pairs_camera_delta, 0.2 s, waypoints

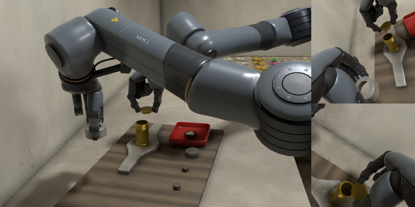R -24 8 882, 6 94 34, -92 -8 38, 16, tips 16 24 124, 25 68 125, 6 45 64, -13 42 57. L -129 50 718, 4 94 34, 15 33 -93, 38, tips 17 -18 124, 26 -73 125, 6 -73 125, -14 -43 56. Base. Camera 1230, -4 -94 -34

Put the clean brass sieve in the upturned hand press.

R: position x=-6 y=-2 z=+9 rotation rx=+0.1 ry=-0.1 rz=+0.3 grip=-15 thumb thumb_x=+3 thumb_y=+10 thumb_z=-2 index index_x=-1 index_y=-9 index_z=-2 middle middle_x=+0 middle_y=+0 middle_z=-1 ring ring_x=+0 ring_y=+1 ring_z=-1 | L: position x=+1 y=+0 z=+0 grip=-15 thumb thumb_x=+2 thumb_y=-16 thumb_z=-3 index index_x=+0 index_y=+9 index_z=-2 middle middle_x=+0 middle_y=+7 middle_z=-2 ring ring_x=+0 ring_y=+0 ring_z=+0 | base forward=+0 left=+0 turn_left=+0.0
